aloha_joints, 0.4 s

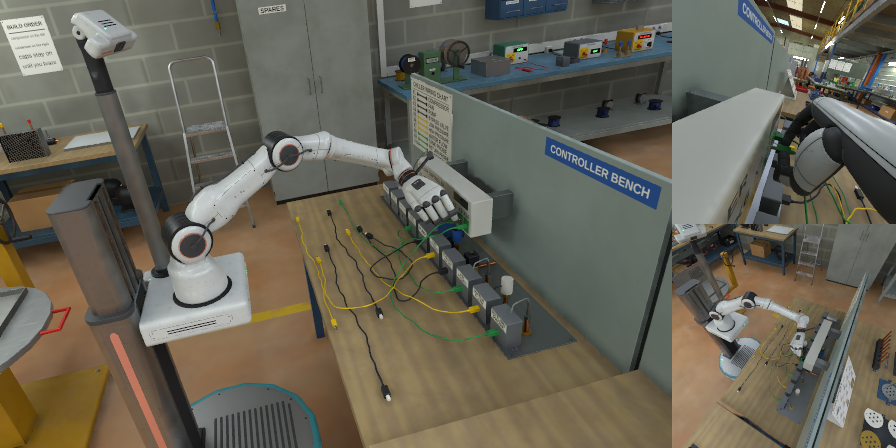R joints -18 57 59 142 -94 -11, 847 3 192, 42 -36 -83, -8 -93 36, 0, tips 23 52 154, 27 81 157, 9 64 89, -15 62 79, -32 60 72. Torso joints 546. Base. Camera 278 -1170 912, 15 87 -47, 97 -22 -11
[-0.313, 0.990, 1.029, 2.483, -1.632, -0.191, 0.00, 0.023, 0.052, 0.154, 0.027, 0.081, 0.157, 0.009, 0.064, 0.089, -0.015, 0.062, 0.079, -0.032, 0.060, 0.072, 0.546, 0.000, 0.000, 0.000]

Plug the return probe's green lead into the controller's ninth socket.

[-0.312, 1.020, 0.974, 2.508, -1.663, -0.190, 0.00, 0.025, 0.064, 0.149, 0.028, 0.069, 0.151, 0.009, 0.064, 0.089, -0.014, 0.062, 0.077, -0.031, 0.060, 0.072, 0.546, 0.000, 0.000, 0.000]
